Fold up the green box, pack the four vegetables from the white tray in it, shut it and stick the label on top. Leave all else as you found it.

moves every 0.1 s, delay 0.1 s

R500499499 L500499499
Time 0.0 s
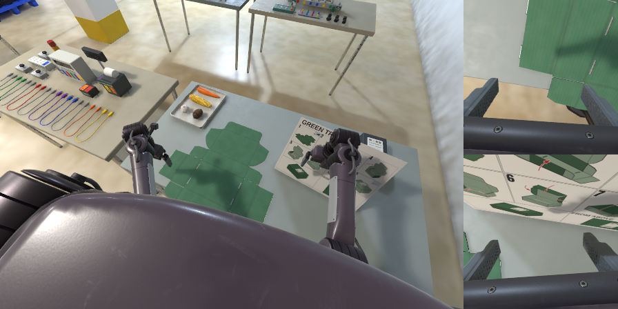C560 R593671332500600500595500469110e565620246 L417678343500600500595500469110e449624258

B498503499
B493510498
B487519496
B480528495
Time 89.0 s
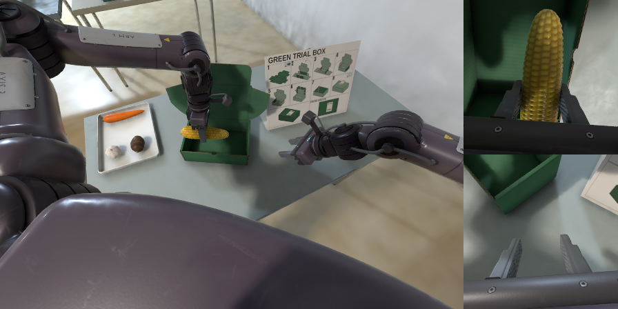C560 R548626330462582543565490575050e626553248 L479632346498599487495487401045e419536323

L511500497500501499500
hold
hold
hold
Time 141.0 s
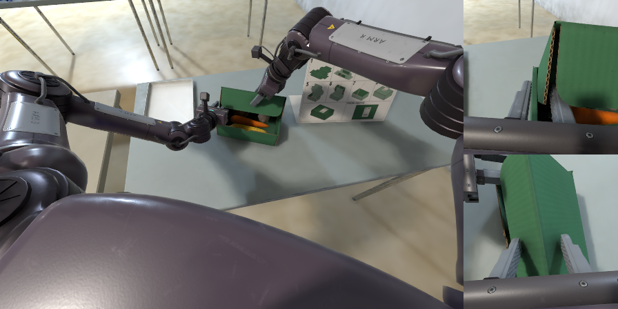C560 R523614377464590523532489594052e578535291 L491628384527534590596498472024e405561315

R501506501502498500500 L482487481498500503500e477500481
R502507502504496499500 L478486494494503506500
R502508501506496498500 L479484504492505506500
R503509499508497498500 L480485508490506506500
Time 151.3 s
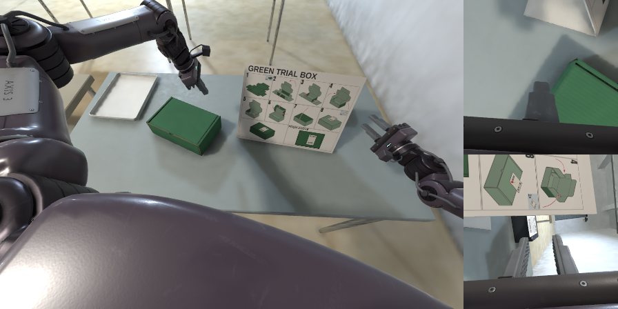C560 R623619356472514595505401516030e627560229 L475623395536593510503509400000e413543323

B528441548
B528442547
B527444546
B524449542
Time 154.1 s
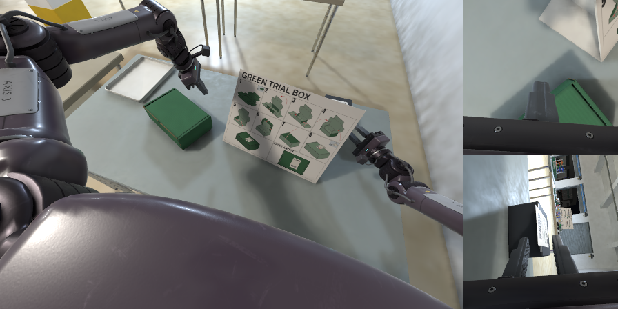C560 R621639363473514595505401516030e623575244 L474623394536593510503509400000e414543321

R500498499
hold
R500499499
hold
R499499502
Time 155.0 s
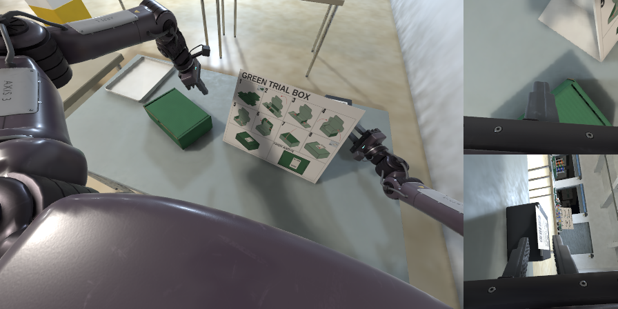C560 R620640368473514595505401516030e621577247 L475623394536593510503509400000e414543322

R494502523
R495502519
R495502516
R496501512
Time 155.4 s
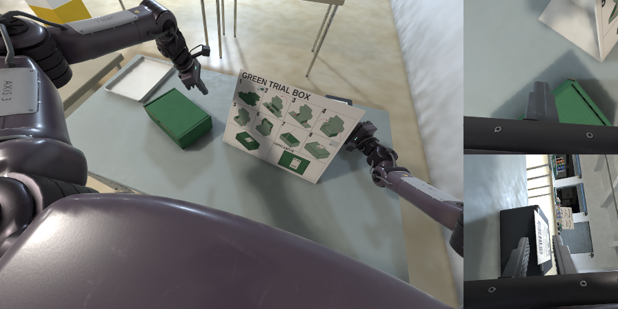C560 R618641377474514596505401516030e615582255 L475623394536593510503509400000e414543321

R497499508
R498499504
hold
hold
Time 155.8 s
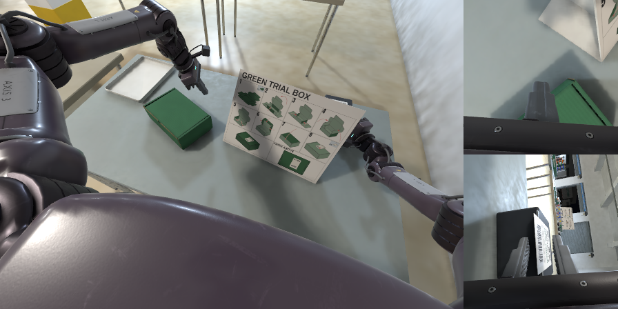C560 R617642382474514596505401516030e611584259 L475623394536593510503509400000e414543321

R500498498500500500470
hold
hold
hold
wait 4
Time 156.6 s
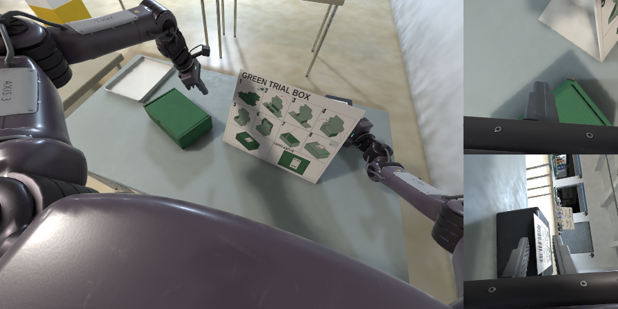C560 R617642382474514596505401516028e611584259 L475623394536593510503509400000e414543321

hold
hold
hold
hold
R499499497
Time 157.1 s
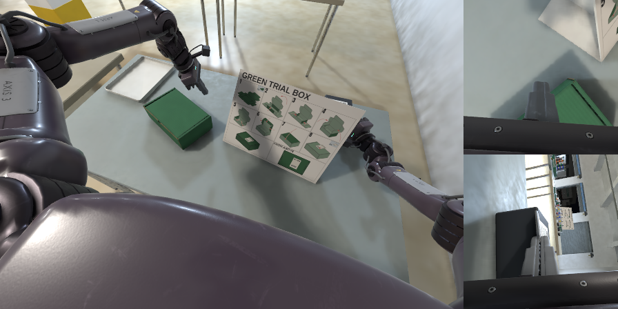C560 R617641382474514596505401516000e611584259 L475623394536593510503509400000e414543321

R498497496
R497493493
R496489489e510487496
R497483488
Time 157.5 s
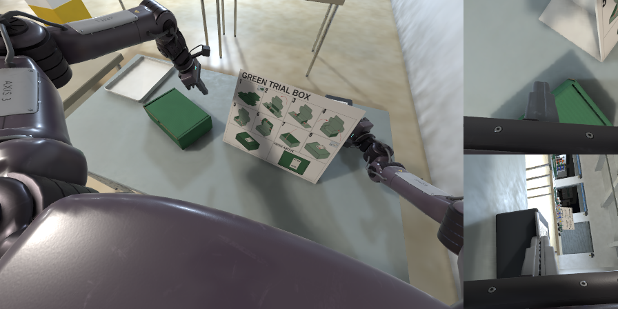C560 R616641380474515595505402516000e613582257 L474623394536593510503509400000e414543321

R496481488
R495478486
R495474485
R495468486
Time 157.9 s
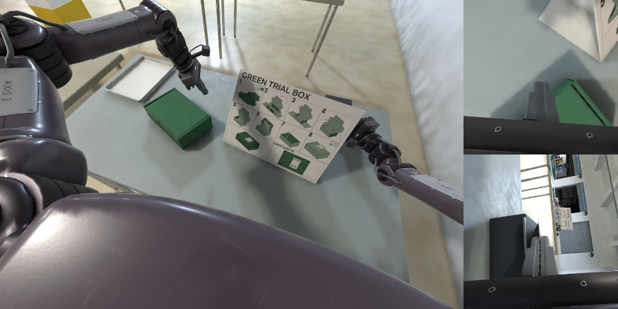C560 R615633375474514596505401516000e621573252 L475623394536593510503509400000e414543321

R495464487
R496471490
R498481494
R499490497
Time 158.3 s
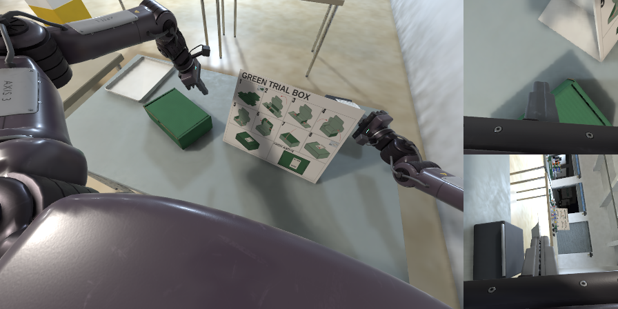C560 R613620370475514596505401516000e627563243 L475623394536593510503509400000e414543322

hold
hold
hold
R499499499
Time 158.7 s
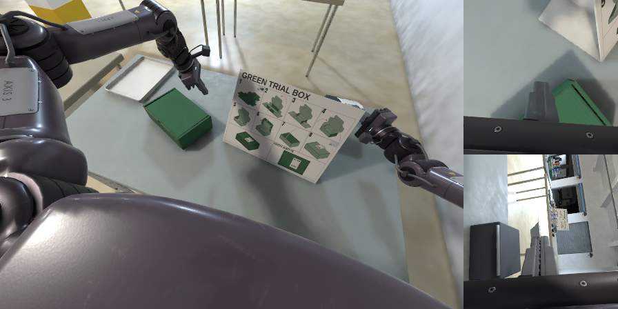C560 R613617370474514596505401516000e628562241 L475623394536593510503509400000e414543321

hold
R499494499
R500485498
R502469497e504484493
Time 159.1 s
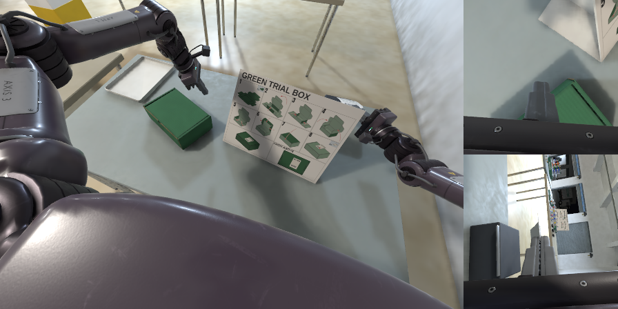C560 R613617370474514596505401516000e628562241 L475623394536593510503509400000e414543321

R502450495e506476486
R502437494
R503433494
R503433495
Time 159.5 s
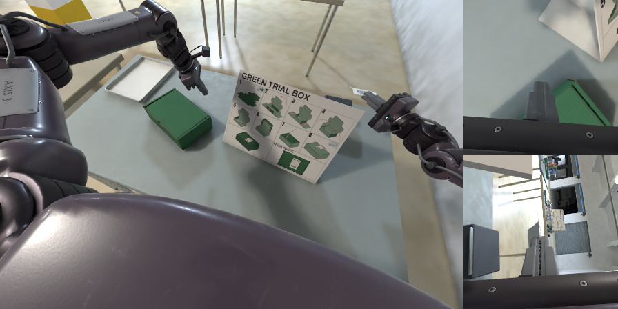C560 R614598368474514596505401516000e631553233 L474623394536593510503509400000e414543321

R503435495
R502446495
R501463496
R500479498e499491501
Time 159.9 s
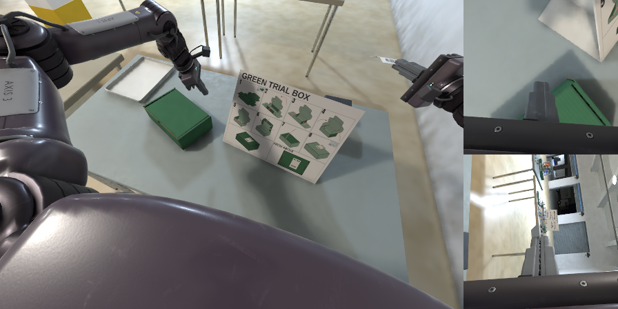C560 R616573367474514596505401516000e632546224 L475623394536593510503509400000e415543322

Re499493504
hold
hold
hold
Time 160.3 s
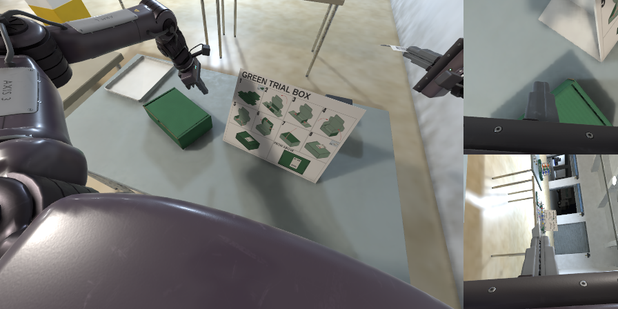C560 R616564366474515596505401516000e631543223 L475622394536593510503509400000e414542322

hold
hold
R500499498
hold
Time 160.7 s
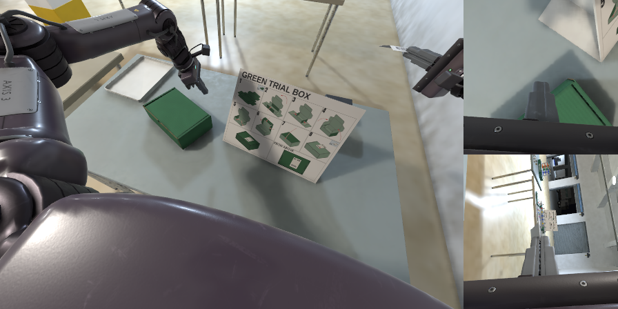C560 R616564366474514596505401516000e631543223 L475622394536593510503509401000e414542322

hold
hold
B499502499
B498507496
B495515492
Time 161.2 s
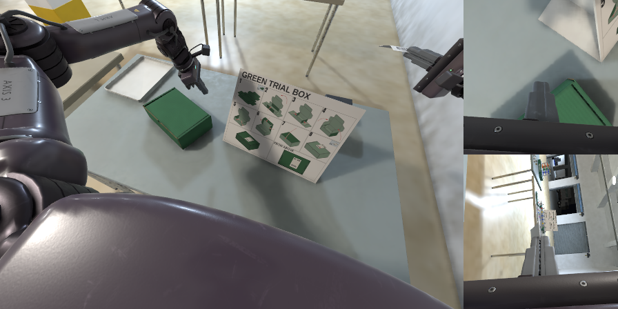C560 R616564366474514596505401516000e631543223 L474622394536593510503509400000e414542322

B492523487
B489531483
R495497498 B487538479
B486544476
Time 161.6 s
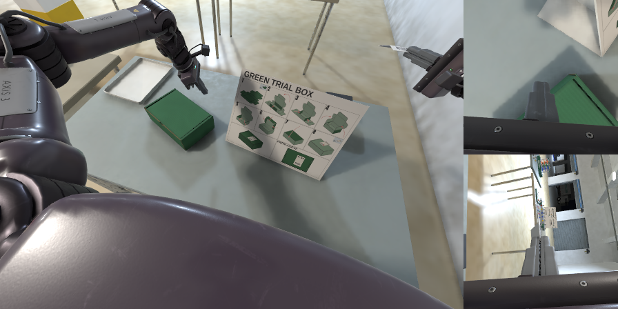C560 R615564366474514595505401516000e628543222 L474622394536593510503509400000e411542322

B484550473
B483554470
B481558468
B480562466
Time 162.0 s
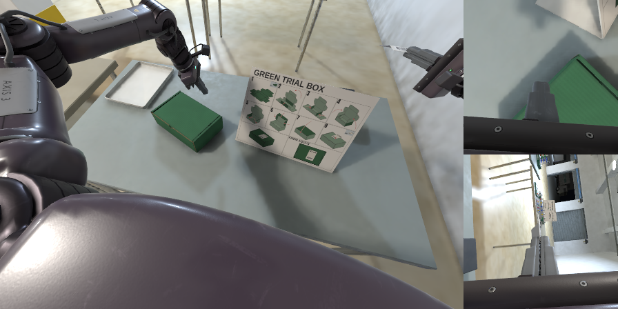C560 R616564366474514596505401516000e631543223 L474622394536593510503509400000e414542322

B480564465
B480565464
B479566464
B479566464
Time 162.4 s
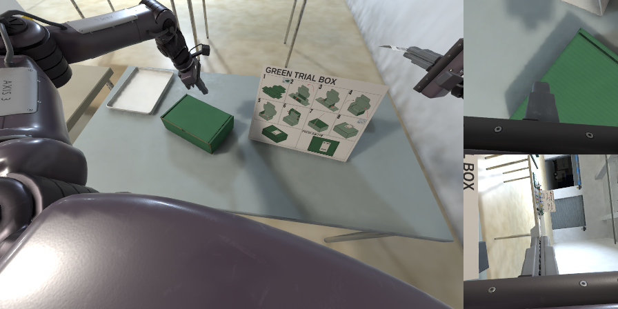C560 R616564366474514596505401516000e631543223 L475622395536593510503510401000e414543322

B480564464
B481562466
B481558468
B482554470
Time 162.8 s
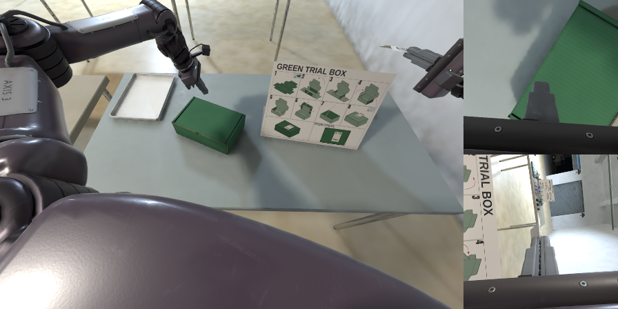C560 R616564366474514596505401516000e632543223 L475622395536593510503509400000e415543322

B484548473
B486543476
B488537480
B490530483
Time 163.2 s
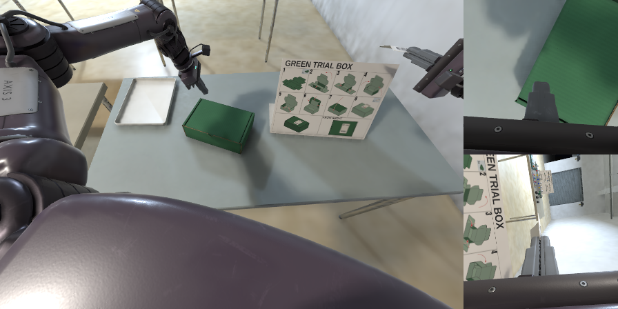C560 R616564366474514596505401516000e632543223 L475622395536593510503509400000e415543322

B493522488
B495514492
B497507496
hold
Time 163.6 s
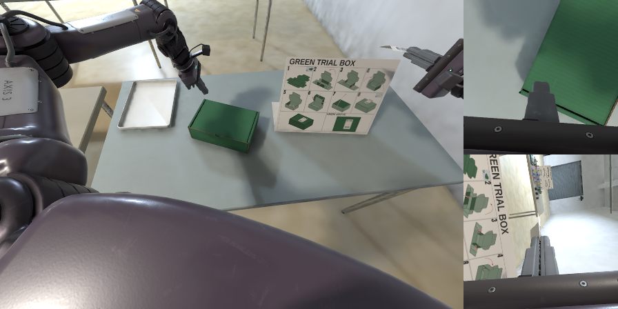C560 R616564366474515596505401516000e633543223 L475622394536593510503509400000e416543322

hold
hold
hold
hold
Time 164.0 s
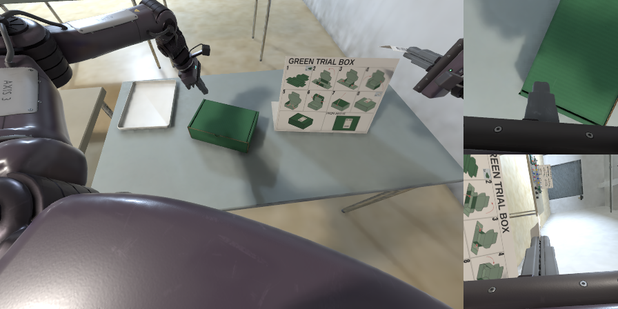C560 R616564366474514596505401516000e631543223 L475622394536593510503509400000e414543322

R490500499 L492499497
R480503499 L484499495500501500500
R464506499 L470500493500502500500
R451507500 L459500491500502500500
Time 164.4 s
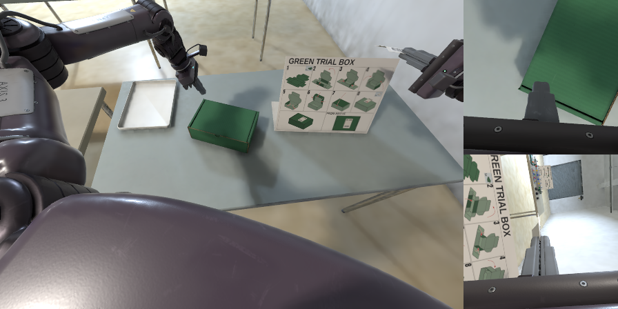C560 R612565366474514595505401516000e631543223 L471622394536593510503509400000e412542320

R443509500500500500500 L454499490500503500500
R441510500499500500500e498495521 L456499491500503500500
R442511500 L467500493500502500500
R442510501 L480500495
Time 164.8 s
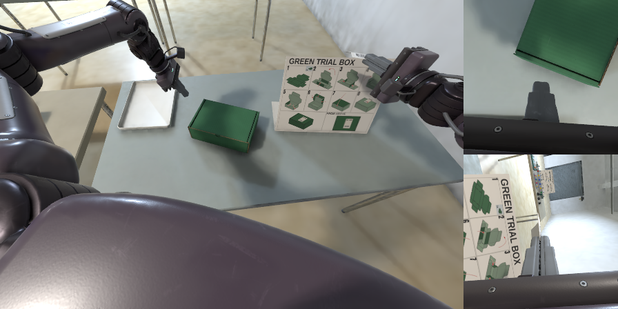C560 R592569366474515595505402517000e631543229 L455622390537593509499510400000e403543314

R443511500 L492499497
R443511499500499501500e490498537 L498499498
R443512499
R444513500
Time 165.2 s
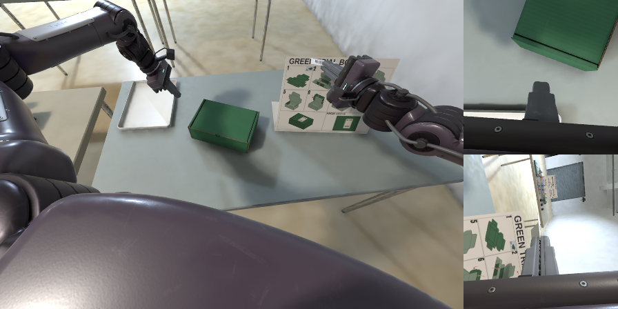C560 R566574367474515595506402517000e628542242 L448622389537593508498510400000e401543312

R446520499499500500500e481506543
R449525499
R451529499
R452532500e469520541
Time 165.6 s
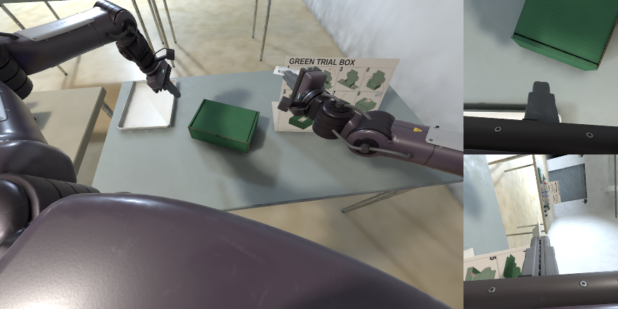C560 R539583367473516595506402518000e620545261 L447622389537593508498510400000e401543312

R452533499e466520539 Le503499504
R452533499499499500500e463522536
R453533499e460523532
R453534499e456526529
